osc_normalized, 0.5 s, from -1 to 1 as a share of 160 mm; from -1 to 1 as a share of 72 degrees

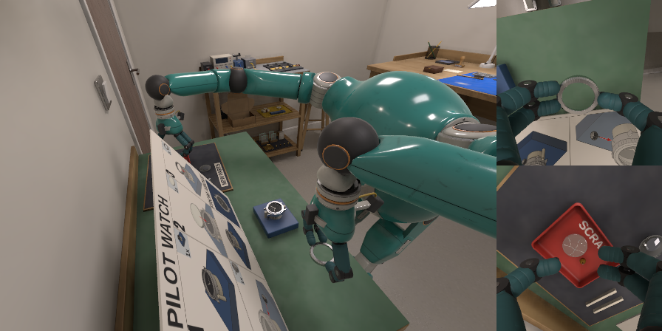R 639 -296 56, 0 0 -100, -79 61 0, 39, tips 0 -29 129, 12 28 131, -12 28 131. L 423 251 91, 0 0 -100, 20 98 0, 39, tips 0 29 130, 12 -28 130, -12 -28 131. Base. Camera 622 446 479, -26 -78 -57, -93 35 -5

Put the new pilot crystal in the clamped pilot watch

[-0.316, 0.278, 0.075, 0.003, 0.003, -0.409, 0.37, 0.000, 0.000, 0.000, 0.000, 0.000, 0.000, 0.000, 0.000, 0.000, 0.000, 0.000, 0.000, 0.000, 0.000, 0.000, 0.60, 0.000, 0.000, 0.000, 0.000, 0.000, 0.000, 0.000, 0.000, 0.000, 0.000, 0.000, 0.000]
